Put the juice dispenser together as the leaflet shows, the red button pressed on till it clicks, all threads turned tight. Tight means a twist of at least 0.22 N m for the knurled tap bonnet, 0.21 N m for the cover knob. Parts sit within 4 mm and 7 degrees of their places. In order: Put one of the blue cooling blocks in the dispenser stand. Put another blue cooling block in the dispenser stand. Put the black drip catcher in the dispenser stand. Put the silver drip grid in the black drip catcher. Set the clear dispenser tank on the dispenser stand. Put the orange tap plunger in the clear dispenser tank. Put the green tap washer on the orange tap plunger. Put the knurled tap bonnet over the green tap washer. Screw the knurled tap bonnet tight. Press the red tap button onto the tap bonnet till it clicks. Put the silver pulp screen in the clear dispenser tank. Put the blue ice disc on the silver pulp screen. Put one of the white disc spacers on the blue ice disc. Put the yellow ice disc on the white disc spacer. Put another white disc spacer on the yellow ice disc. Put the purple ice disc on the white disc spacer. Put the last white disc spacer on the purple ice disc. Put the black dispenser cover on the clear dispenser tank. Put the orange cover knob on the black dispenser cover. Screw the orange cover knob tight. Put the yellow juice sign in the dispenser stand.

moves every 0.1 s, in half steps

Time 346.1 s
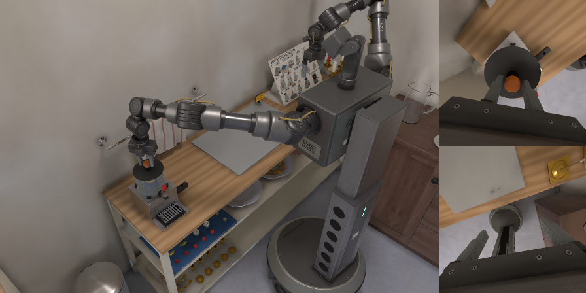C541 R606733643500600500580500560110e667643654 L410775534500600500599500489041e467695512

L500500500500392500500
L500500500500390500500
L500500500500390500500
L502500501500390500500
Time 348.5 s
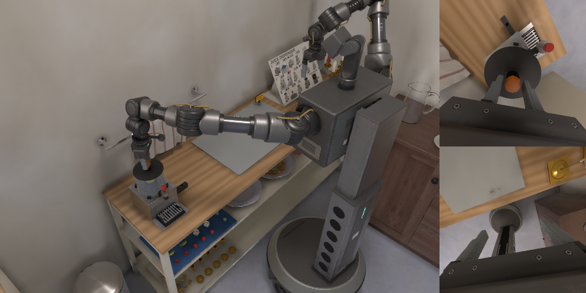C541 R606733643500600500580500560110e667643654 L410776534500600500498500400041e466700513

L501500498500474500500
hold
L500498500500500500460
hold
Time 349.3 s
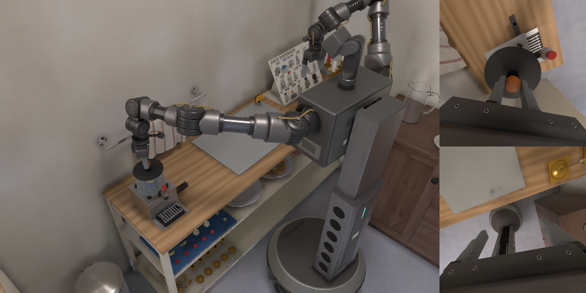C541 R606733643500600500580500560110e667643654 L410775534500600500509500400031e466700513

L501502498500534500500
L501502498500564500500
L501502498501590498500e503484495
L500502500501602498500
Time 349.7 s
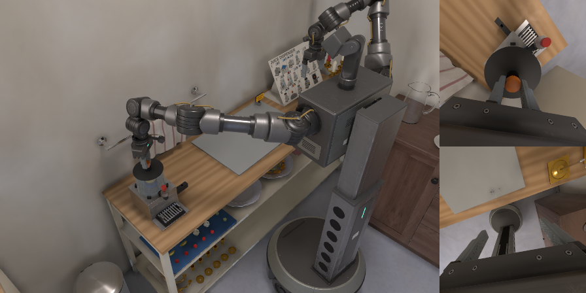C541 R606733643500600500580500560110e667643654 L410775534500600500467500406031e466698512

L500502500500606500500
L500502500500606500500
L500500500500606500500
L501500498500604500500
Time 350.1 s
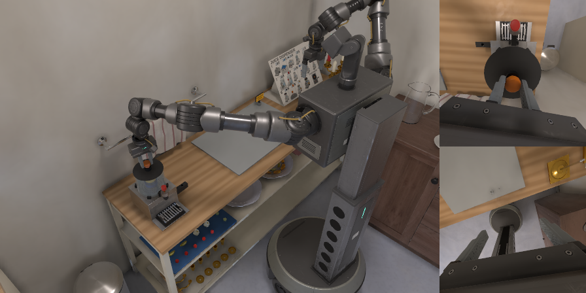C541 R606734643500600500580500560110e667643654 L410775534500600500410500455031e467696512

L503500499500606500500e500496500
L503500499500606500500
L503500499500604500500e499502502
L503500499498604499500
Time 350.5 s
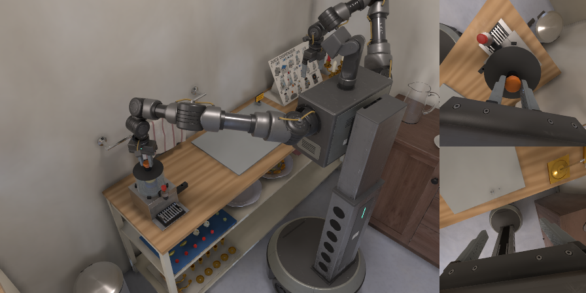C541 R606733643500600500580500560110e667643654 L410776534500600500405500530031e467695511

L503500499498604499500e499502504
L503500499500604500500
L503500499500606500500e499502502
L503500499500606500500
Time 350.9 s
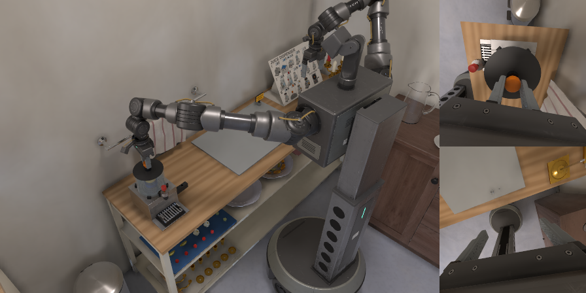C541 R606734643500600500580500560110e667643654 L410776534500600500452500588031e467695511

L501500498500606500500e499504502
L503500499500604500500
L503500499498604499500e499506502
L503500499500606500500
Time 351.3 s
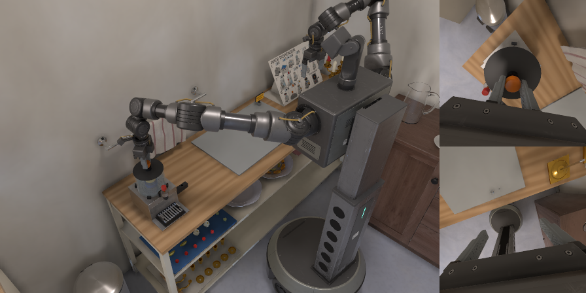C541 R606733643500600500580500560110e667643654 L410776534500600500527500596031e467695511

L501500498500604500500
L501500498498604499500e500500507
L501500498498604499500e499506504
L501500498500606500500
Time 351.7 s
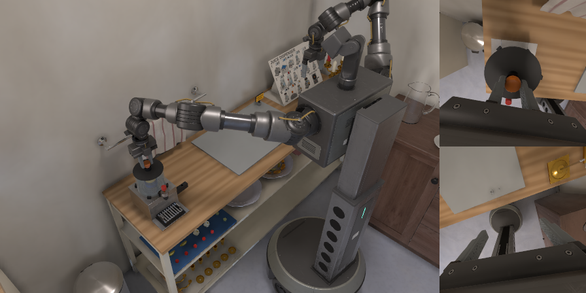C541 R606734643500600500580500560110e667643654 L410776534500600500586500552031e467695512

L500500500500600500500e501502496
L502500501500564500500
L502500501500528500500
hold
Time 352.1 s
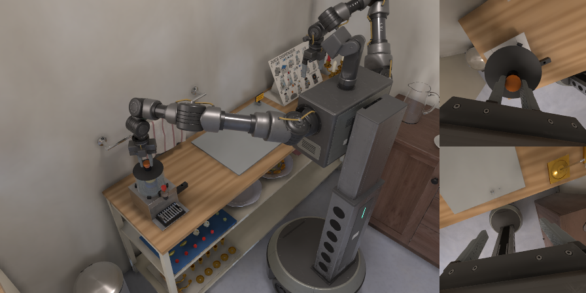C541 R606733643500600500580500560110e667643654 L410776534500600500600500509031e467695511

hold
L502500501500502500510
hold
hold
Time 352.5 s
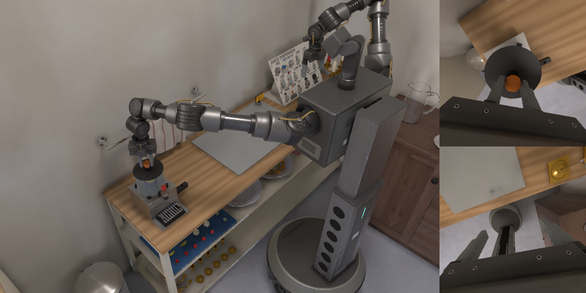C541 R606733643500600500580500560110e667643654 L410776534500600500600500507040e467695511

hold
L500494500
L502474501
L508452503
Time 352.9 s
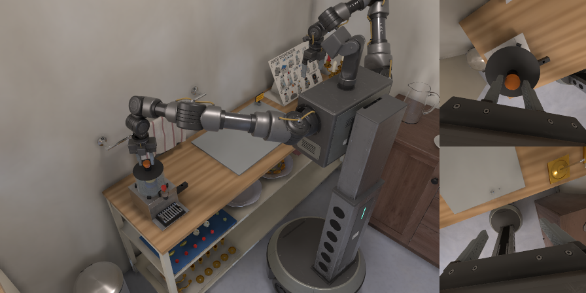C541 R606733643500600500580500560110e667643654 L410772535500600500600500506041e467694512

L536444515500498500500
L566456527500496500484
L586488536500494500500
L596520540501492498500
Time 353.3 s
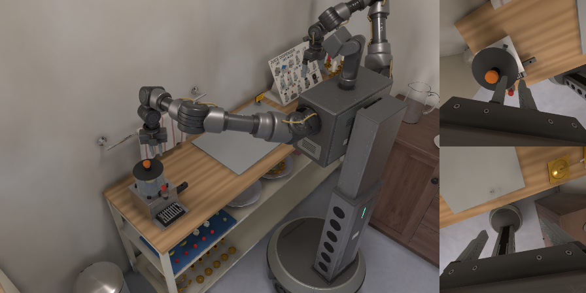C541 R607733643500600500580500560110e667643654 L424766540499600500600501510025e469689502

L595536542501492498500
L589538540499492497500
L576532534499494497500
L563524528501494498500
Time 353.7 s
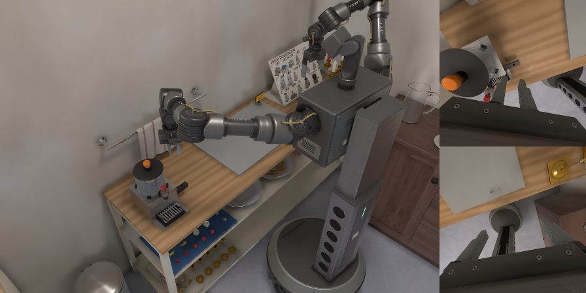C541 R606733643500600500580500560110e667643654 L441773548500600500599500514025e469693496

L544516520
L529512510
L514508504
hold
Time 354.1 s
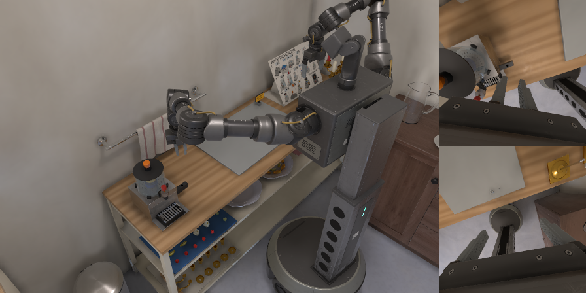C541 R606733643500600500580500560110e667643654 L447775550500600500599500516025e469694495

L502500501
hold
hold
L500500500 B500500495
B500500487
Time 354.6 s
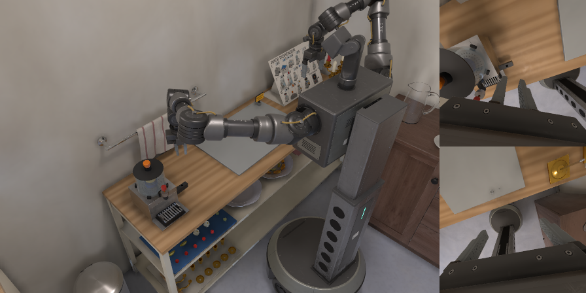C541 R606733643500600500580500560110e667643654 L447775550500600500599500516025e469694496

B500500477
L502498504 B500500468
R503500502 L502498504 B500500460
B500500452
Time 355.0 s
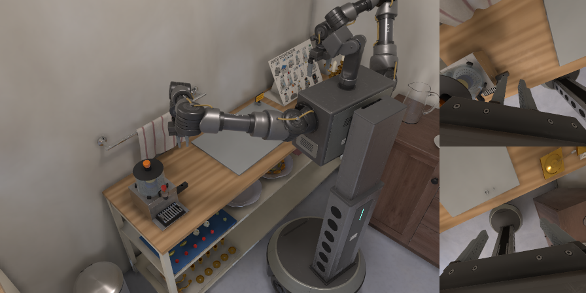C541 R614733644500600500584500554110e677643649 L448775564500600500600500508025e465694510

R503500499 L502500501 B500500444
R503500499 B500500437
L501498503 B500500431
B500500427
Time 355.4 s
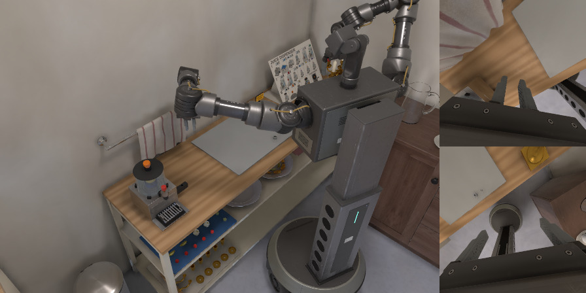C541 R635733644500600500593500536110e697643637 L457775598500600500599500488025e463694539

B500500423
B500500420
L501500498 B500500418
R501500498 B500500417
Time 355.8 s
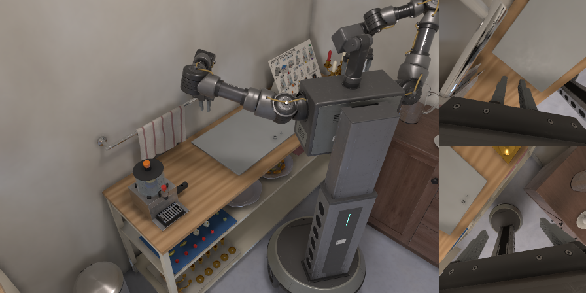C541 R657733639500600500599500516110e718643617 L472775631500600500595500468025e468694577

B500500419
B500500420
B500500422
B500500425
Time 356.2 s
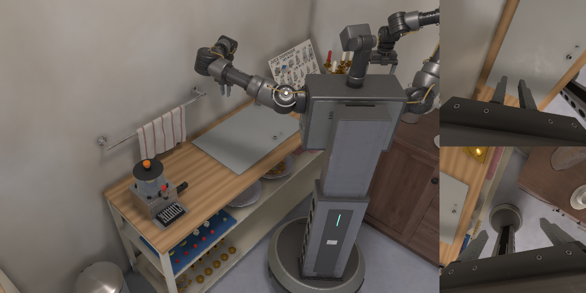C541 R683734626500600500599500489110e734643592 L503775668500600500583500444025e481694613

B500500430
B500500436
B500500441
B500500449
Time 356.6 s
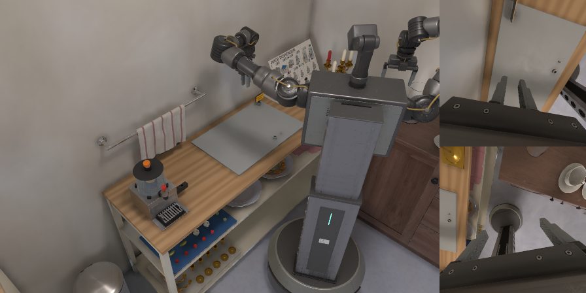C541 R699734612500600500595500470110e742643569 L531775689500600500570500429025e499694639

L498500499 B500500456
B500500465
R497498501 B500500474
L496500499 B500500483
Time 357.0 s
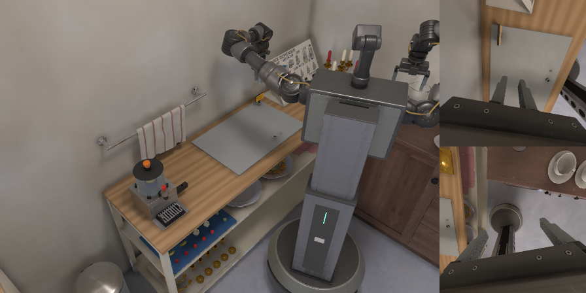C541 R706733603500600500591500459110e745643555 L548775698500600500562500421025e510694652

R498500503 L494500498 B500500492
hold
hold
hold
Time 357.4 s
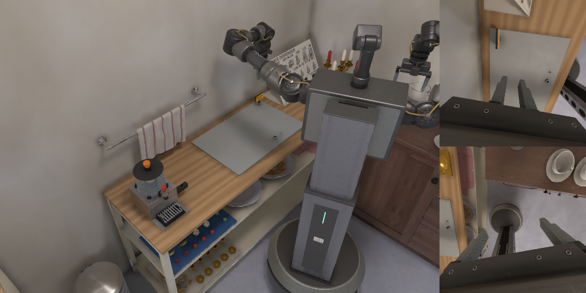C541 R707734602500600500591500458110e745643554 L549775699500600500560500420025e512694654

hold
L503514517500498500500
L504532537500496500500
L507550558500494500500
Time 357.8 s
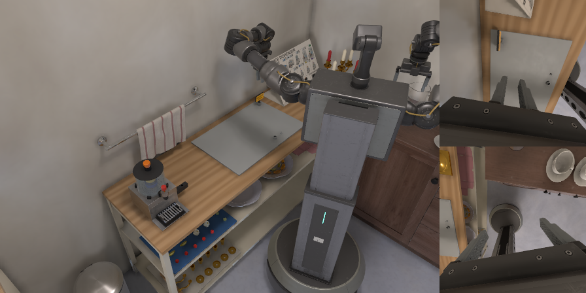C541 R707733602500600500591500458110e745643554 L550778702500600500562500421025e514695656

L508560570500492500500
L509564573500490500500
L508560570502492501500
L508548560502494501500
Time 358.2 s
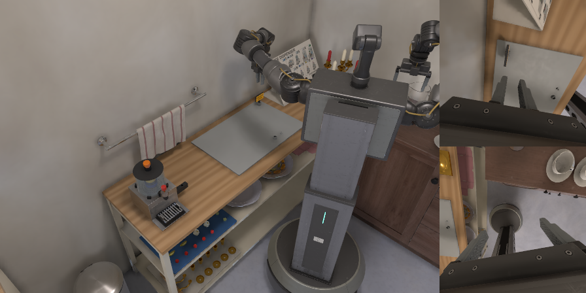C541 R707734603500600500591500458110e745643554 L551791717500600499566499425025e527701665

L506538545502494501500
L503526531e528528516
L503518521503498499500
L501508510
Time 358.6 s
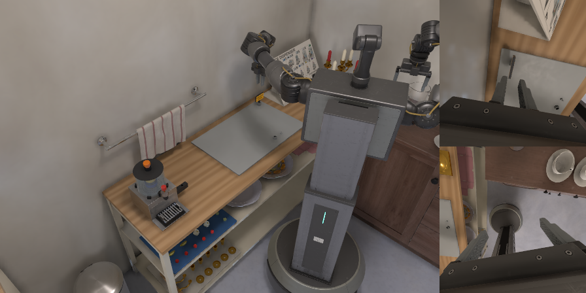C541 R707734602500600500591500458110e745643554 L552798724500600500569500427025e535706670

L501502503
hold
hold
hold
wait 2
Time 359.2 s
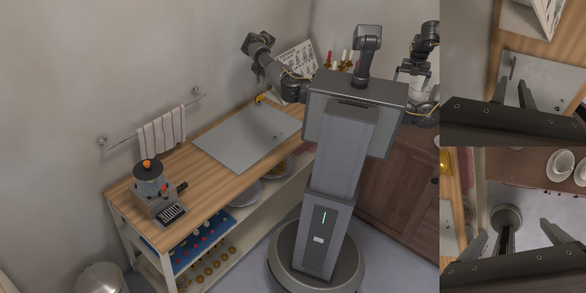C541 R707734602500600500591500458110e745643554 L552798725500600500569500427025e535707670

L498508499
L498518499
L497522498
L497522498500498500500
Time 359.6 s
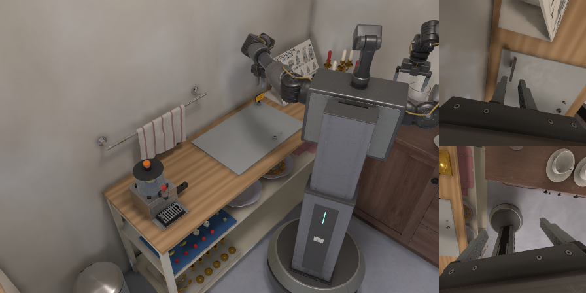C541 R707734602500600500591500458110e745643554 L552801725500600500569500427025e535708670

L498522496
L498522496
L498520496
L497522498
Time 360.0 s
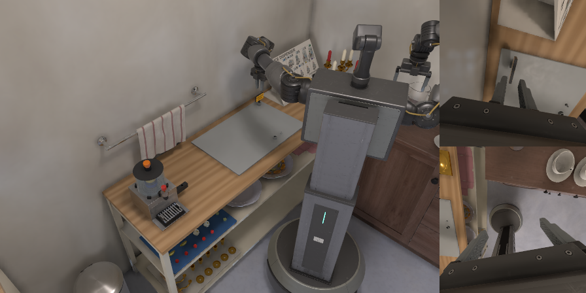C541 R707734602500600500591500458110e745643554 L551806724500600500569500428025e535711670

L497522498
L497522498e497520501
L498522496e496524499
L497524498
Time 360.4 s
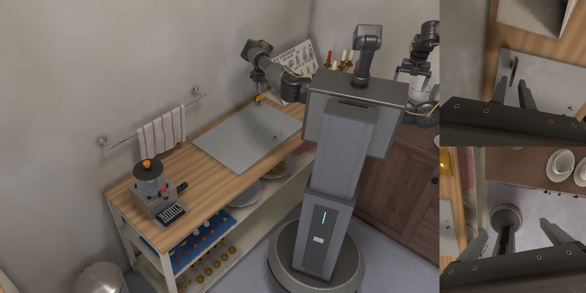C541 R707734602500600500591500458110e745643554 L551811723500600500569500428025e535715670

L497532498
L498540499
L501544498
L500544500
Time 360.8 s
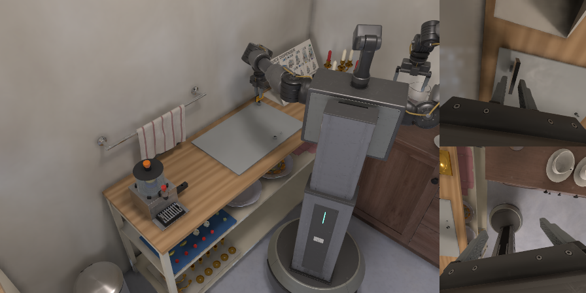C541 R707734602500600500591500458110e745643554 L550820723500600500569500428025e536720670

L500534500
L500522500
L501510498
hold
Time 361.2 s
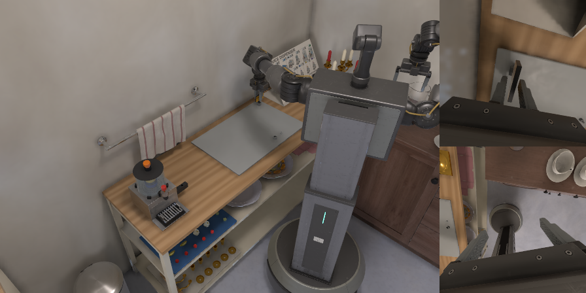C541 R707734602500600500591500458110e745643554 L550824723500600500569500428025e538724671

L500500500
hold
L500500500500500500476
hold
hold
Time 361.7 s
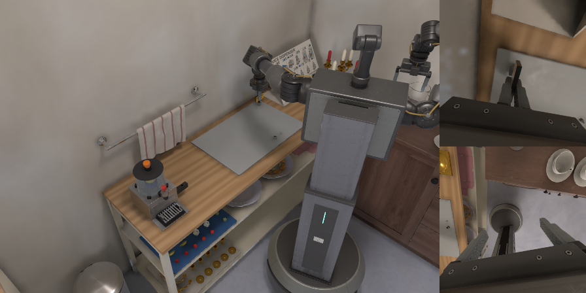C541 R707734602500600500591500458110e745643554 L550824723500600500569500428008e538724671

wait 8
L503500499
hold
hold
L500480500
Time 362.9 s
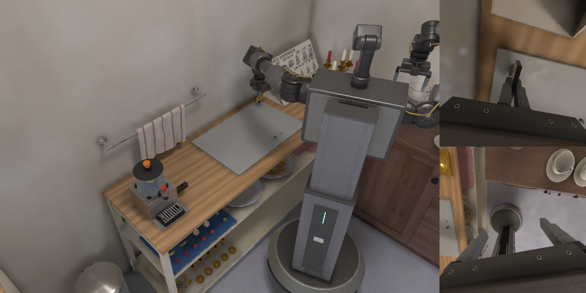C541 R707734602500600500591500458110e745643554 L551824723500600500569500428007e538724671

L500460500
L500446493500502500500
L498444482500508500500
L496454456498520499500
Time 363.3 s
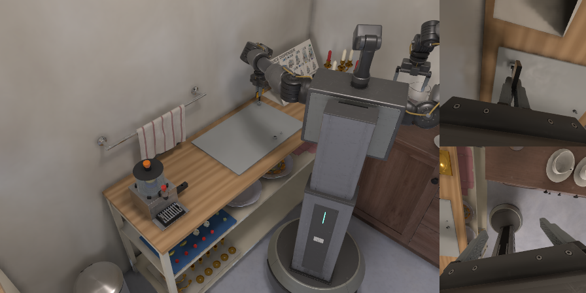C541 R707734602500600500591500458110e745643554 L551814722500600500567500426007e533717669

L491472434498530499500
L491486431500532500500
L494494441500528500500
L497496457498520499500
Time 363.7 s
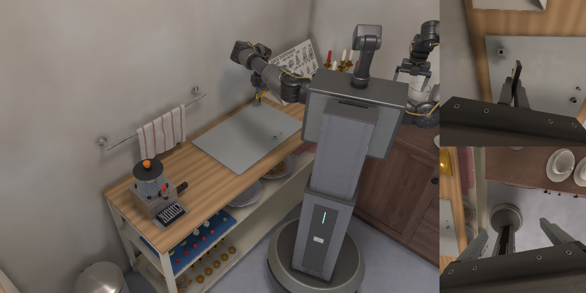C541 R707733602500600500591500458110e745643554 L549810709500600501550501414007e520713662

L497498472498512499500
hold
L501500496499502502500
hold
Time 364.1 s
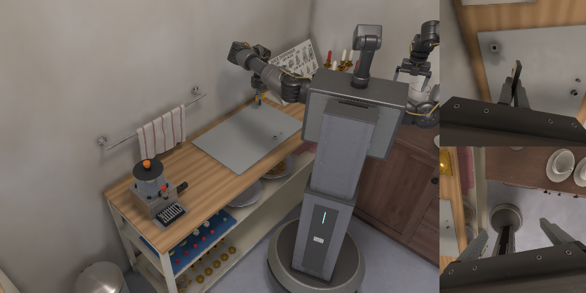C541 R707734602500600500591500458110e745643554 L549810705500600500545500411007e518712661

L500500500
hold
hold
hold
B498500502
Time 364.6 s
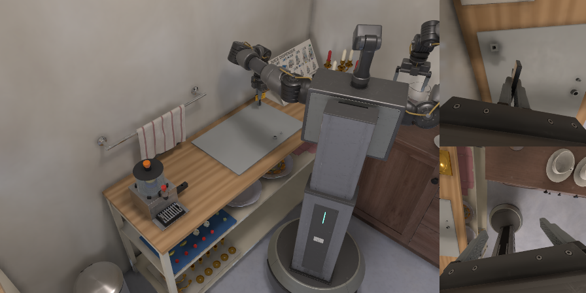C541 R707734602500600500591500458110e745643554 L549810705500600500545500411007e518712661

B494500511
B488500524
L495498497501500498500 B481499537
L493498496 B474499548
